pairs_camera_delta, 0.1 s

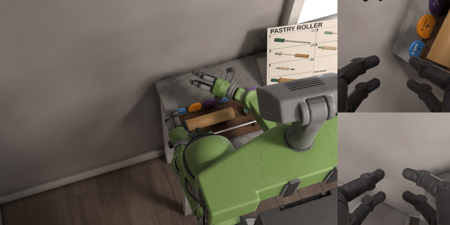R 112 -141 1824, -84 -38 38, 43 -4 90, 23, tips 18 -19 146, 18 20 147, -18 20 147, -18 -20 147. L 32 33 1782, -10 -58 81, 50 67 55, 39, tips 18 28 146, 18 -28 147, -18 -28 147, -18 28 147. Base. Camera 1710, -3 -50 -87

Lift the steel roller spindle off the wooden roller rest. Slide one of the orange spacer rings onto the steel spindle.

R: position x=+1 y=+18 z=+6 rotation rx=+8.2 ry=+2.4 rz=-13.8 grip=+1 thumb thumb_x=+0 thumb_y=+0 thumb_z=+0 index index_x=+0 index_y=+0 index_z=+0 middle middle_x=+0 middle_y=+0 middle_z=+0 ring ring_x=+0 ring_y=+0 ring_z=+0 | L: position x=+24 y=+9 z=+11 rotation rx=-7.7 ry=+1.8 rz=+3.8 grip=+1 index index_x=+0 index_y=+0 index_z=+0 middle middle_x=+0 middle_y=+0 middle_z=+0 ring ring_x=+0 ring_y=+0 ring_z=+0 | base forward=+0 left=+0 turn_left=+0.0
